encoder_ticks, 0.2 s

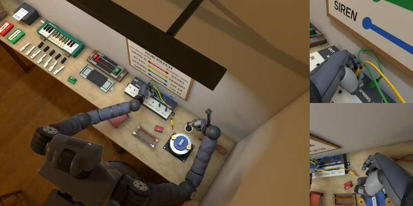R joints 30 36 -10 88 62 -91 61, 560 -263 195, -18 78 -60, 71 -32 -63, 13, tips 18 27 107, 18 66 108, 7 43 74, -10 40 66, -21 39 60. L joints 32 7 -49 66 -25 -47 136, 685 38 58, 61 -52 -60, -63 -78 4, 0, tips 18 -37 104, 19 -55 106, 7 -45 63, -10 -43 56, -21 -42 51. Torso joints 840. Base. Camera 53 -301 1647, 32 17 -93, 51 -86 2
2386,2453,1937,3048,2755,1017,2747,13,18,27,107,18,66,108,7,43,74,-10,40,66,-21,39,60,2408,2129,1492,2794,1758,1517,3590,0,18,-37,104,19,-55,106,7,-45,63,-10,-43,56,-21,-42,51,840,0,0,2048

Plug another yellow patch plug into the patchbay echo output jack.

2392,2450,1933,3040,2753,1018,2745,13,17,27,107,18,66,108,7,43,74,-10,40,66,-21,39,59,2410,2131,1479,2776,1756,1527,3614,0,19,-45,100,21,-47,102,7,-44,63,-10,-43,55,-21,-41,51,840,0,0,2048
